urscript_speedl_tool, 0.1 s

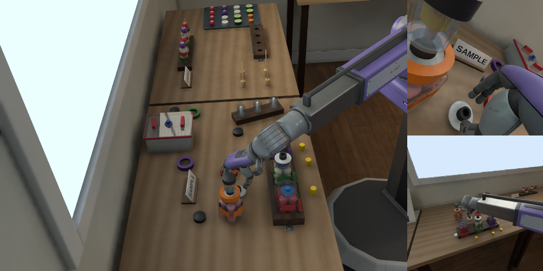R 16 1026 999, 0 100 0, -90 0 43, 36, tips 15 22 122, 24 73 123, 7 74 123, -9 31 78, -18 32 70. Base. Camera 1071, -5 64 77, 100 9 0

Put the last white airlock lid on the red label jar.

speedl(in_tool([0.001, -0.010, 0.085, 0.00, 0.00, 0.00]), a=5)
rq_move(167)
set_thumb([0.002, 0.032, 0.000])
set_index([0.000, -0.028, -0.002])
set_middle([0.000, -0.035, 0.007])
set_ring([0.000, 0.000, 0.000])
set_little([0.000, 0.000, 0.000])
set_base([0.000, 0.000, 0.00])
